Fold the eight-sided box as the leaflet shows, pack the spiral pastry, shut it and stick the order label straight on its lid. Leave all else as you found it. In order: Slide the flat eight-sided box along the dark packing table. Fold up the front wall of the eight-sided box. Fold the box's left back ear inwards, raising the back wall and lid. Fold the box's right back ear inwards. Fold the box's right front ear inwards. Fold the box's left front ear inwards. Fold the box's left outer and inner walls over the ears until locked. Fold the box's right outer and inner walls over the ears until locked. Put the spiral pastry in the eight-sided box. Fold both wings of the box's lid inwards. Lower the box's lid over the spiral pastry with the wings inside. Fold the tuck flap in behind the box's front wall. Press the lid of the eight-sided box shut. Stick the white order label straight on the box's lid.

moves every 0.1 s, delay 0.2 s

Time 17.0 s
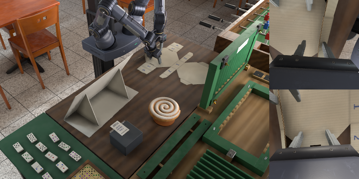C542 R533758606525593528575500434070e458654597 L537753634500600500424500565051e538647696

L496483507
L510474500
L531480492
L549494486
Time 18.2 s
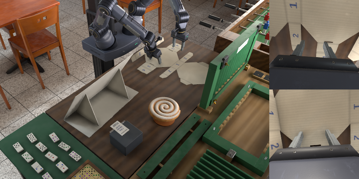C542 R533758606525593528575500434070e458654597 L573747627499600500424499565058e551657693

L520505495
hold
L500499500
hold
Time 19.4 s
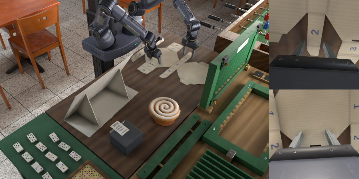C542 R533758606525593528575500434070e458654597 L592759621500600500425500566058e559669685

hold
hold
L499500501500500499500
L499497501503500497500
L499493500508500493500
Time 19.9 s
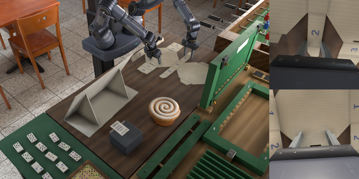C542 R533758606525593528575500434070e458654597 L592760621500600500424500565042e559670685

L498487500514500488500
L497483498518500484500
L496480496521501482500
L494480494522501481500
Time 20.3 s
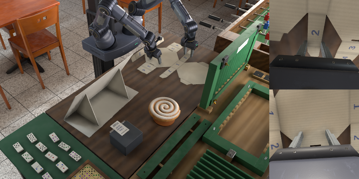C542 R533758606525593528575500434070e458654597 L592756621512598514424500565042e554669680

L493481493522501481500
L492482492521501481500
L492486492518500484500
L493489493514500488520
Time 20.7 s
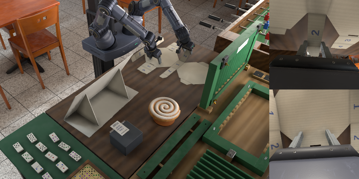C542 R533758606525593528575500434070e458654597 L590748619537582543424500565042e541673664

L496494496507501493500
hold
L499500500500500500500
hold
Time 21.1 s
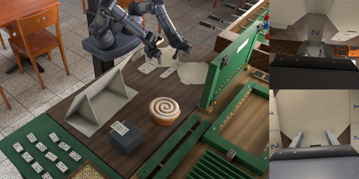C542 R533758606525593528575500434070e458654597 L587744617549567556424500565042e533682654

hold
L501499501498499500522
L502498503490493498500
L503498505481485496500
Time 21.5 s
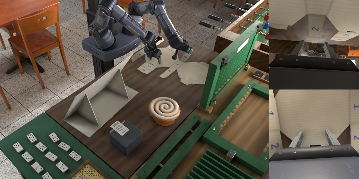C542 R533758606525593528575500434070e458654597 L587744616549567556424500565068e533682654

L504497507473475495500
L505498508468468496500
L506499509466463498500
L505501509468461500500
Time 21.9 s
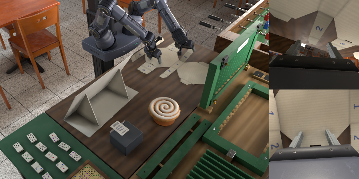C542 R533758606525593528575500434070e458654597 L589744618539580546411521539084e536675659

L505502509470457502500
L505503508473457505500
L506504509475456508500
L505508508478458510500
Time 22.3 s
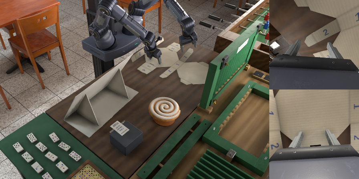C542 R533758606525593528575500434070e458654597 L591745622519596522407525473084e542665672

L503519505486469508500
L501528503493483505500
L500522501
L500508500499499501500
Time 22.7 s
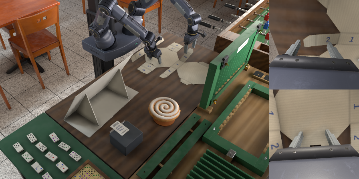C542 R533758606525593528575500434070e458654597 L593751624501600501432502426084e549662682

hold
hold
L499499501
hold
L498501499499500501500
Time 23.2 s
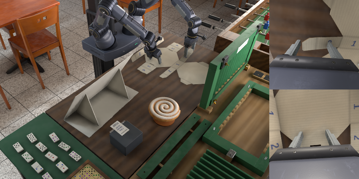C542 R533758606525593528575500434070e458654597 L593755624500600500434500425084e551664682

L496504497498500504500
L495500495498500507500
L494490494498500507500
L492478492497499508500
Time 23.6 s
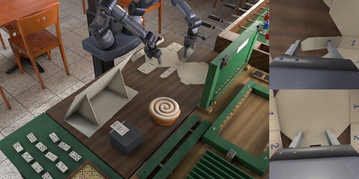C542 R533758606525593528575500434070e458654597 L592755624497600499434497425084e552664682

L488469488496499510500
L484465485495499512460
L482467482495499513460
L483473484496500512460
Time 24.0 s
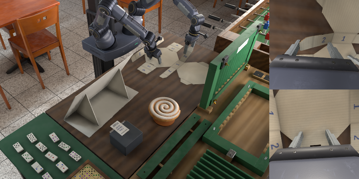C542 R533758606525593528575500434070e458654597 L590747621486599495436487424085e554665684

L486483489496503509500
L490491493497504506500
L495496497498503503460
L498499500499501501460
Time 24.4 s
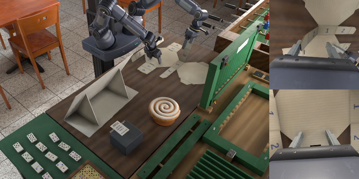C542 R533758606525593528575500434070e458654597 L583736614470595489439472426069e555667683

L499499501500500500460
hold
hold
hold
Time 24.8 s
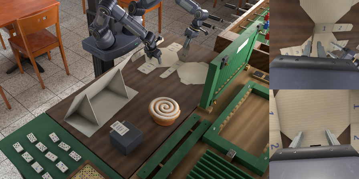C542 R533758606525593528575500434070e458654597 L582735614467594488438469428011e555667683

hold
L497500502498500497500
L493499505494500491500
L487499507491499484500
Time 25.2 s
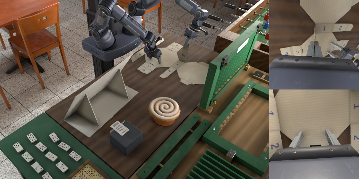C542 R533758606525593528575500434070e458654597 L582735614467594488438469428002e555667683

L481500509489499479500
L477502511489498475500
L473506513489497472500
L469510514490496473500
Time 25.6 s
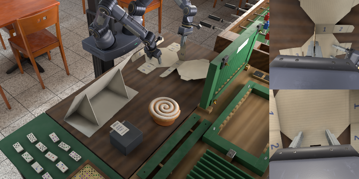C542 R533758606525593528575500434070e458654597 L576735617492596474432476431002e547653694

L467516513498496482500
L466521514507496492500
L470526514515494502500
L474529514519492510500
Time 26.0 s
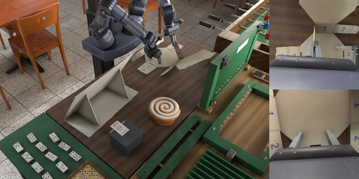C542 R533758606525593528575500434070e458654597 L564738621528589463430492429003e527640702

L478530512521492517500
L481530510521494522500
L485527509520495525500
L489522506518496524500
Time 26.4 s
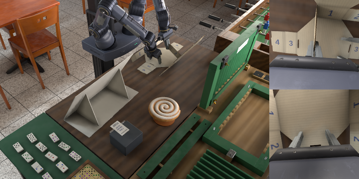C542 R533758606525593528575500434070e458654597 L554747625519597486437501423003e523642694

L494515503512497518500
L498509501
hold
hold
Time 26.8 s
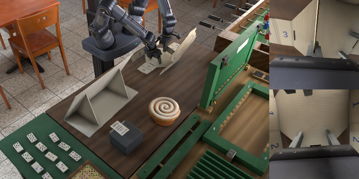C542 R533758606525593528575500434070e458654597 L550753628495600506440502420003e532649685

L497505495503484497500
L494505492504468491500
L496506493504461489500
L502506499503463490500
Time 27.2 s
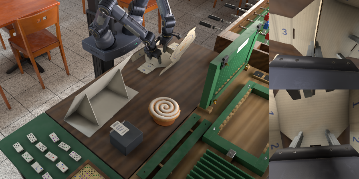C542 R533758606525593528575500434070e458654597 L549754627498600507452505413002e531650684

L511505506503469493500
L519503512503475496500
L526502513503480497500
L529503511502482498500
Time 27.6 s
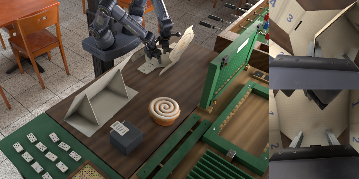C542 R533758606525593528575500434070e458654597 L551756627505599513500513401002e522651677

L526503507502483498500
L521503503502485498500
L513502504500499500500
L506500506497516502500
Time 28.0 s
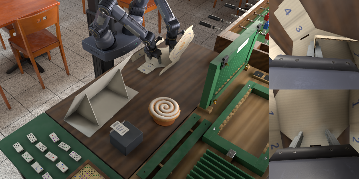C542 R533758606525593528575500434070e458654597 L562757631504598519526517405002e525653674

L501499508496526503500
L501499509495529504500
L501499509495529504500
L501499509495531504500
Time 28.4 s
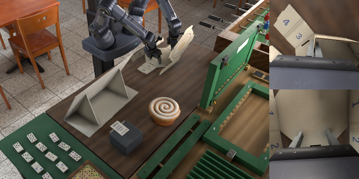C542 R533758606525593528575500434070e458654597 L565757633506599514503514401002e528653677

L503500511493541504500
L504502512491547503500
L503505509492535500500
R498505500499500500468 L501507504494516497500
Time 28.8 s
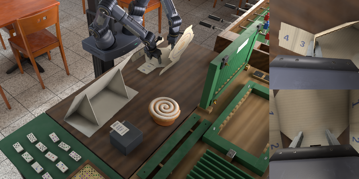C542 R533758606525593529575500434070e458654597 L566757636504600503453504412002e534649686

R497490498499500501500 L499508502
R494474492499500502500 L498508501
R486465475498500505500 L498509501
R477470457498499508500
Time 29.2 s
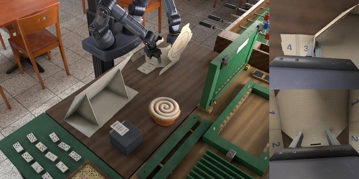C542 R532756605524593528575500434070e458654598 L567759638507600494435500424002e538648693

R476477444498499510500
R483482442498499510500
R506486445498500509500e525517489
R530491452498500506500
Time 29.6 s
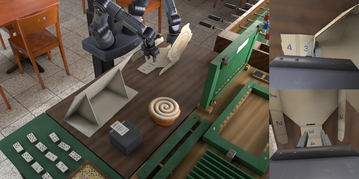C542 R524744586513596525576507435038e452651598 L567759638507600494435500424002e538648693

R540495463498500504500
R534498475499500502500
R521499488
R508500497
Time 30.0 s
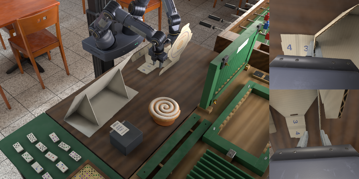C542 R535740568505597523575512435038e465661593 L567759638507600494435500424002e538648693

hold
hold
hold
hold
